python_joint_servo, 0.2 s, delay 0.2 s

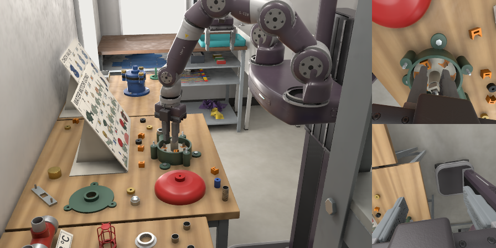R joints 52 -8 12 135 0 41 37, 203 -370 1163, 0 -1 -100, -100 -3 0, 94. L joints -23 41 23 90 0 26 78, 444 26 959, 1 -1 -100, 83 -56 1, 23. Torso joints 830. Base. Camera 520 1151 1545, -10 -90 -43, -99 12 -1
right.servo_j([0.901, -0.145, 0.210, 2.351, -0.005, 0.716, 0.641])
right.gripper.move(0.094)
left.servo_j([-0.399, 0.719, 0.402, 1.562, 0.006, 0.447, 1.365])
left.gripper.move(0.023)
torso.move(0.830)
base.move(0.000, 0.000, 0.000)

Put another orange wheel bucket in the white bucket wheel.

left.servo_j([-0.376, 0.738, 0.366, 1.499, 0.017, 0.534, 0.581])
